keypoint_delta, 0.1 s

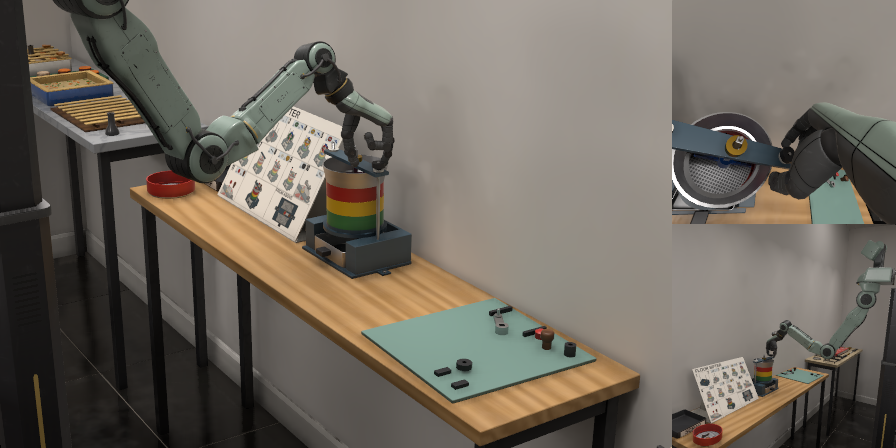R 71 704 2320, 0 100 0, 98 0 19, 28, tips 19 25 148, 21 91 151, 8 53 89, -14 49 80. Base. Camera 966, 0 35 94, 100 0 0

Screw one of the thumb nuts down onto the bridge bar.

R499501479505500501496501498t500500500i498499500m500500500r500500500 B500500499
